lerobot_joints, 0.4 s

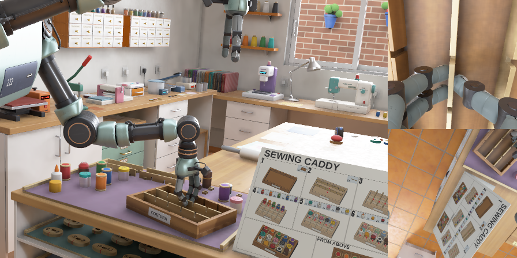R joints 108 -22 6 7 -113 -66, 624 3 1374, 0 0 -100, 0 100 0, 126, tips 0 -75 146, 12 74 147, -12 74 147. L joints 22 5 77 2 -96 47, 549 286 893, 5 5 -100, -67 -74 -7, 0, tips 0 7 145, 12 -9 146, -12 -9 146. Torso joints 841. Base. Camera 513 -1154 1436, 3 98 -21, 100 -1 7
{"right_j1.pos": 108.4, "right_j2.pos": -22.1, "right_j3.pos": 6.3, "right_j4.pos": 7.4, "right_j5.pos": -113.3, "right_j6.pos": -66.0, "right_grip.pos": 100, "right_thumb_x.pos": 0.0, "right_thumb_y.pos": -74.9, "right_thumb_z.pos": 145.6, "right_index_x.pos": 11.5, "right_index_y.pos": 73.6, "right_index_z.pos": 146.7, "right_middle_x.pos": -11.5, "right_middle_y.pos": 73.6, "right_middle_z.pos": 146.7, "left_j1.pos": 22.2, "left_j2.pos": 5.0, "left_j3.pos": 77.3, "left_j4.pos": 1.9, "left_j5.pos": -96.4, "left_j6.pos": 46.5, "left_grip.pos": 0, "left_thumb_x.pos": 0.0, "left_thumb_y.pos": 7.4, "left_thumb_z.pos": 144.9, "left_index_x.pos": 11.5, "left_index_y.pos": -8.8, "left_index_z.pos": 145.9, "left_middle_x.pos": -11.5, "left_middle_y.pos": -8.8, "left_middle_z.pos": 146.0, "t1.pos": 841.2, "forward.pos": 0.0, "left.pos": 0.0, "turn_left.pos": 0.0}

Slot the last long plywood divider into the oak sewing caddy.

{"right_j1.pos": 107.5, "right_j2.pos": -22.1, "right_j3.pos": 8.0, "right_j4.pos": 7.0, "right_j5.pos": -114.1, "right_j6.pos": -65.9, "right_grip.pos": 100, "right_thumb_x.pos": 0.0, "right_thumb_y.pos": -74.9, "right_thumb_z.pos": 145.6, "right_index_x.pos": 11.5, "right_index_y.pos": 73.6, "right_index_z.pos": 146.8, "right_middle_x.pos": -11.5, "right_middle_y.pos": 73.6, "right_middle_z.pos": 146.8, "left_j1.pos": 22.2, "left_j2.pos": 4.9, "left_j3.pos": 76.6, "left_j4.pos": 1.8, "left_j5.pos": -95.8, "left_j6.pos": 46.5, "left_grip.pos": 2, "left_thumb_x.pos": 0.0, "left_thumb_y.pos": 9.8, "left_thumb_z.pos": 145.0, "left_index_x.pos": 11.5, "left_index_y.pos": -11.7, "left_index_z.pos": 146.2, "left_middle_x.pos": -11.5, "left_middle_y.pos": -11.7, "left_middle_z.pos": 146.2, "t1.pos": 841.1, "forward.pos": 0.0, "left.pos": 0.1, "turn_left.pos": 0.0}
